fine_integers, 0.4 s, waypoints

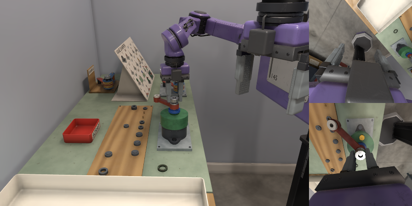R 442 -154 157, 0 0 -100, -100 4 0, 31. L 373 282 333, 0 0 -100, 38 -92 0, 94. Base. Camera 616 648 500, -11 -91 -41, -99 14 -3
44227,-15408,15656,-21781,22617,-6,3059,37340,28181,33280,-30771,-6118,-16,9400,0,0,0

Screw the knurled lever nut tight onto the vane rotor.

44143,-15307,15433,-5142,30985,-35,2138,37433,28183,33234,-30773,-6119,0,9400,-1,2,9
